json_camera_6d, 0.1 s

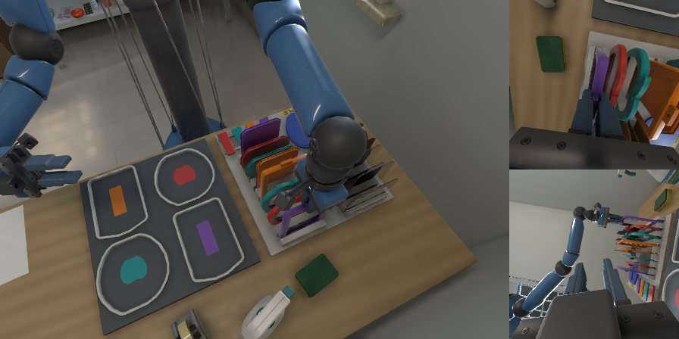R -355 1 513, 99 -6 -10, 11 74 67, 28. L 120 72 578, 1 49 87, -42 -79 45, 11. Base. Camera 741, 0 -49 -87
{"right": {"position": [-0.355, 0.001, 0.513], "rotation": [-0.038, 0.673, -0.739, 0.110, 0.738, 0.666], "gripper": 0.028}, "left": {"position": [0.120, 0.072, 0.578], "rotation": [-0.910, 0.366, -0.197, -0.416, -0.791, 0.449], "gripper": 0.011}, "base": [0.000, 0.000, 0.000]}

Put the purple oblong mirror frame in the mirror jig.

{"right": {"position": [-0.355, 0.000, 0.513], "rotation": [-0.039, 0.673, -0.739, 0.110, 0.738, 0.666], "gripper": 0.028}, "left": {"position": [0.117, 0.063, 0.558], "rotation": [-0.907, 0.326, -0.266, -0.416, -0.791, 0.449], "gripper": 0.000}, "base": [0.000, 0.000, 0.000]}
